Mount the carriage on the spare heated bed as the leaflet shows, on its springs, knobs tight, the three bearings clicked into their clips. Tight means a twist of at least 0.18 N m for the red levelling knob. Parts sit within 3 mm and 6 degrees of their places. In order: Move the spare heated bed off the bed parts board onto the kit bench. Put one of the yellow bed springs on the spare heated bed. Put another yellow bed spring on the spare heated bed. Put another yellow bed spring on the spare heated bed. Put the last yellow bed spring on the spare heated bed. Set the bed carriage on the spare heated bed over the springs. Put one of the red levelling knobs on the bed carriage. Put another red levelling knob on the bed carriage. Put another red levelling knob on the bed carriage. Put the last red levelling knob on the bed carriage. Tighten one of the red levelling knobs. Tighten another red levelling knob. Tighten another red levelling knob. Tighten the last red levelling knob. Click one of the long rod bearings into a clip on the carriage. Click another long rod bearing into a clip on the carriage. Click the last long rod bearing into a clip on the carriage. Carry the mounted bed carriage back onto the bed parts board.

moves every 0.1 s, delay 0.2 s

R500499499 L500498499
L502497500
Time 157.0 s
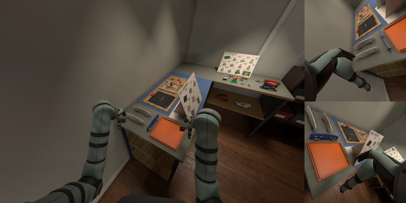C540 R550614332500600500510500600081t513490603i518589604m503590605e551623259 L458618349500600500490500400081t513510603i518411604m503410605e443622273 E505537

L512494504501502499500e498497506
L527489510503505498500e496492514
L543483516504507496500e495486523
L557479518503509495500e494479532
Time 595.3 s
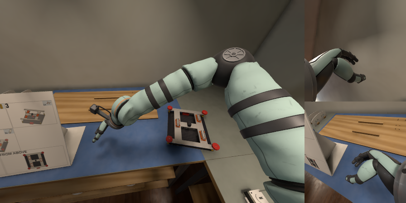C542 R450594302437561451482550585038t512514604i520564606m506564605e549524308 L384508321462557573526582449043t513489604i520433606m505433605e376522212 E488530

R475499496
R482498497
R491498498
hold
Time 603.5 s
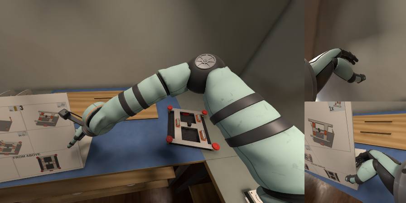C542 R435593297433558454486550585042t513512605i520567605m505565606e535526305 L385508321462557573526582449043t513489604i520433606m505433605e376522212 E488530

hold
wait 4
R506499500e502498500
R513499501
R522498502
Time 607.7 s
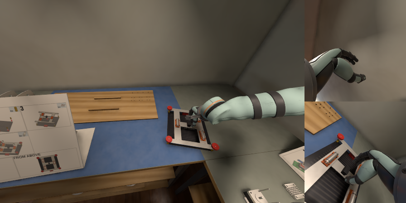C542 R558602331501600500514500599046t513510604i520569606m505568605e616523281 L384508322462557573526582449043t513489604i520433606m505433605e376522213 E488530

Re504510500
Re506515500
Re506517500
Re505516500
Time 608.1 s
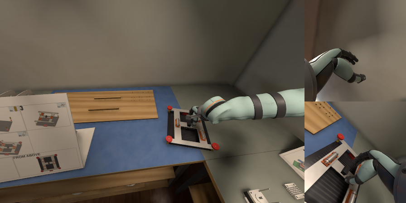C542 R559601331501600500514500599046t513510604i520569606m505568605e617525281 L384508322462557573526582449043t513489604i520433606m505433605e376522213 E488530

Re505518500
Re506516499
Re504516500
hold
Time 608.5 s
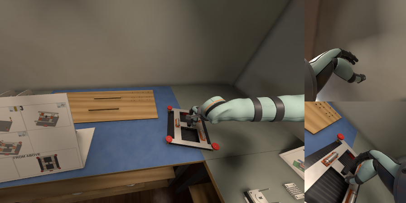C542 R559601331501600500514500599046t513510604i520569606m505568605e620532280 L384508322462557573526582449043t513489604i520433606m505433605e376522213 E488530

hold
hold
R499505499
R498511499
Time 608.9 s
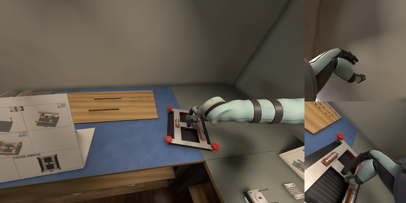C542 R559602331501600500515500599046t513510604i520569606m505568605e622536280 L384508322462557573526582449043t513489604i520433606m505433605e375522213 E488530

R498516500
R499518499
R500517499
R500515499
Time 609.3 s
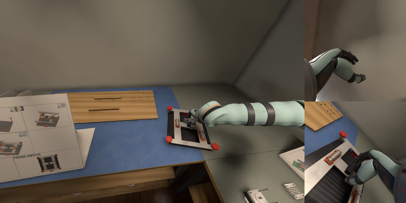C542 R558608331501600500514500599046t513510604i520569606m505568605e621539282 L384508322462557573526582449043t513489604i520433606m505433605e376522213 E488530

R501511499
R501507499
R500503499
R500500499
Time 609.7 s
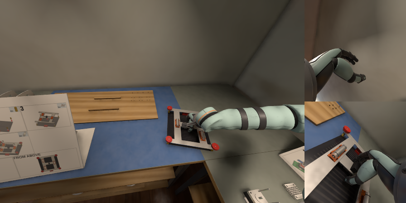C542 R558614331501600500515500599046t513510604i520569606m505568605e620542284 L384508322462557573526582449043t513489604i520433606m505433605e376522213 E488530

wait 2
Rt500504500i500497500m500497500
Rt500509500i500492500m500492500
Rt500513500i500488500m500488500
Rt500512500i500488500m500488500
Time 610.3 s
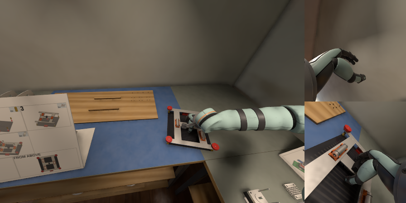C542 R558615331501600500514500599043t513512605i520567606m505567605e620543284 L384508322462557573526582449043t513489604i520433606m505433605e376522213 E488530

Rt500502499i500498499m500499499
Rt501512497i500493498m500494498
Rt500503500i500499500m500496500
Rt500502501i500501501m500497501
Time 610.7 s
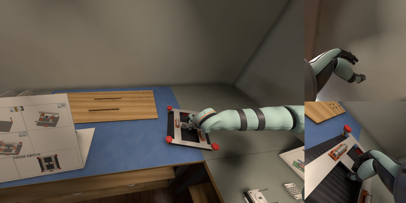C542 R558615331501600500514500599022t513522604i520557605m505557605e620543284 L384508322462557573526582449043t513489604i520433606m505433605e376522213 E488530

Rt500501500i500499500m500501500
Rt501514495i499492497m500496497
Rt503524490i498487496m500490495
Ri498488496
Rt502523490i498487496m499492497
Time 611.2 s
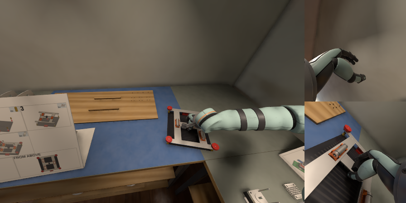C542 R558615331501600500514500599017t513526604i520556605m505553604e620543284 L384508322462557573526582449043t513489604i520433606m505433605e376522213 E488530

Ri499486495
Rt502522490i499485495m499492497
Rt503521491i499486496m500493498
Rt503519492i498487497m500494498
